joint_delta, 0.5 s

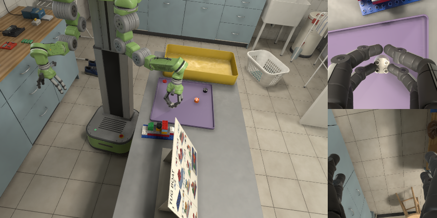R joints -5 -38 96 58 109 160 24, 427 -166 107, 0 0 -100, 0 100 0, 126, tips 18 -74 147, 18 74 147, -18 74 147, -18 -74 147. L joints 60 -12 86 40 64 -140 84, 340 568 109, 18 -1 -98, -6 -100 0, 0, tips 18 9 143, 18 -7 143, -18 -18 146, -18 17 146. Torso joints 736. Base. Camera 1301 673 1044, -69 -11 -71, -24 97 8

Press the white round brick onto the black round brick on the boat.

R500500495505502498502500 L356647446404414578680501t500500500i500500500m500510496r500489496 T502 B500500500
